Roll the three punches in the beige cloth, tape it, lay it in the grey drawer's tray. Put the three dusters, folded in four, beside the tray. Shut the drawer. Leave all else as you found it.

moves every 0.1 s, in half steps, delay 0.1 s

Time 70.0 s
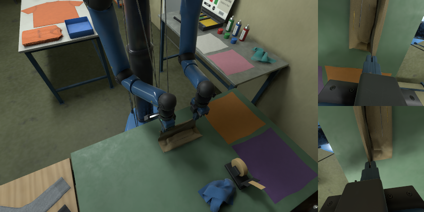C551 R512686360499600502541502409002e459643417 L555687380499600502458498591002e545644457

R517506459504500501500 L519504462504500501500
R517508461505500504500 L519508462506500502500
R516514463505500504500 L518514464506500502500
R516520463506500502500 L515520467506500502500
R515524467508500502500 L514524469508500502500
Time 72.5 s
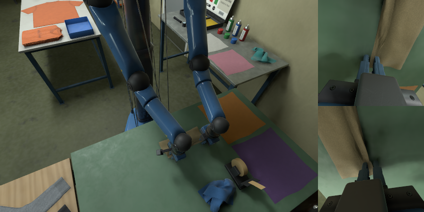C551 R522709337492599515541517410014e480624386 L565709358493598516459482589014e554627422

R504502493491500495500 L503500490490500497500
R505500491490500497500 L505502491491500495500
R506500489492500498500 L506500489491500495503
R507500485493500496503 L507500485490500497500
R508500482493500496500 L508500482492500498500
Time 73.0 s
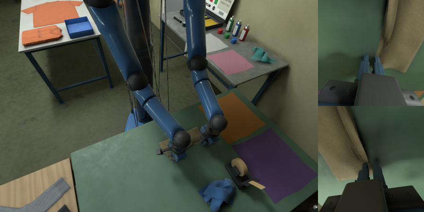C551 R524710334496600507541508409014e478627389 L567710355497600508458492591014e553629426

R509500478492500498500 L509500478493500496500
R512500475492500498500 L512498477493500496500
R509498478493500496500 L511498478492500498503
R503490484 L510490489
R492482491498500499509 L511480499498500499507
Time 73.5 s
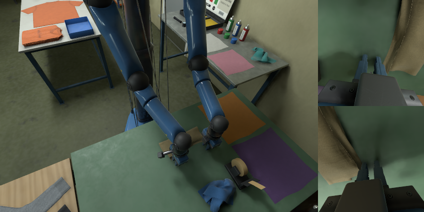C551 R526710328500600501542501409017e480625387 L569710349500600501458499591020e553628424

R485470493 L515470507
R482462492500500500504 L518464508500500500503
R484466491 L517466506
R490476492 L513476504
R495488496
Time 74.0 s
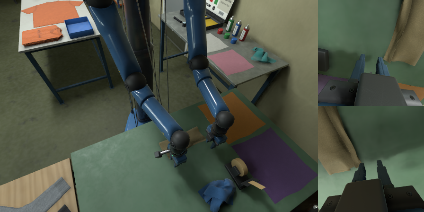C551 R523702326500600500542500409030e476627388 L573702350500600500458500591030e554629426

L502498501
hold
L499498502
hold
hold
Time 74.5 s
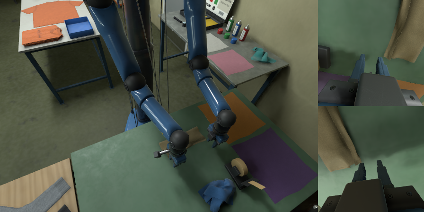C551 R522701325500600500542500409030e476628388 L574701350500600500458500591030e555630427

R494496504503504499500 L497498501500492500500
R487494506506510496505 L496498501500482500504
R480492510509518490500 L493498502500474500500
R473490512512524489509 L490496505500468500506
R470488513513524487500 L487496506500466500500
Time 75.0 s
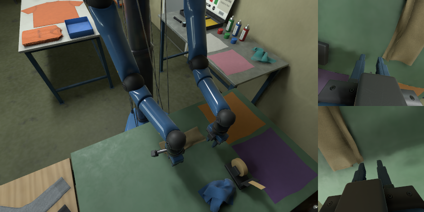C551 R520700326504600504535503406030e473629389 L574700351500600500448500585030e554630427

R470488513513524487508 L487496506500464500500
R472486514514526490500 L490496505500464500500
R475486513514526490503 L490498505500464500504
R473488512513524487500 L490496505500464500500
R471488512513524487504 L490496505500466500500
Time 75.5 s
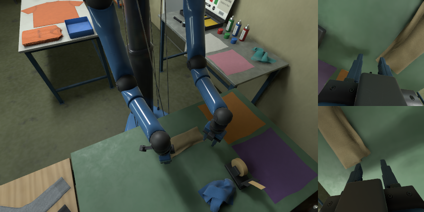C551 R512696330517598514512512401046e465634393 L570700352500600500422500563040e553632430

R472488514514524488500 L490496505500466500500
R472486514514524488504 L489496507500464500504
R473486512512526489500 L489496507500464500500
R474486510512526489504 L490498505500464500500
R473488512513524487500 L491496503500466500500
